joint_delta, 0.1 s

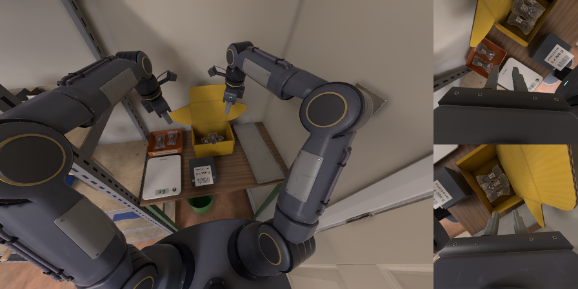R joints -10 29 7 67 -21 80 -48, 558 -166 1135, 16 8 -98, 90 -43 11, 28. L joints -36 28 -21 73 -5 75 -49, 529 94 1142, 18 -13 -98, -90 -42 -11, 28. Torso joints 516. Base. Head -11 50. Camera 48 -15 1524, 62 -12 -77, -19 -98 0

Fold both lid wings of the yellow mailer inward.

R550545509375499575342500 L548584525365506570398500
